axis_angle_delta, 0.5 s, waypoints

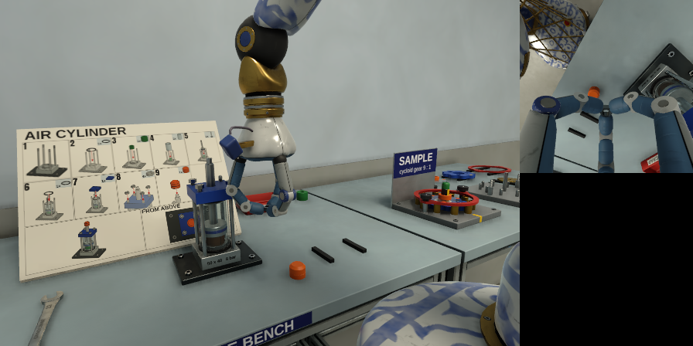R 398 107 973, 0 0 -100, 100 0 0, 10, tips 0 -13 133, 11 6 133, -11 6 132. Base. Camera 25 334 1126, 85 -49 -20, -51 -86 -4

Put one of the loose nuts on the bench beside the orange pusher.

position: 0.0 0.0 -10.4; rotation: -0.02 -0.02 1.00 6.2; gripper: 0.0; thumb: 0.0 0.1 -0.1; index: -0.2 -0.2 -0.1; middle: 0.2 0.0 -0.1
base: 0.0 0.0 0.0
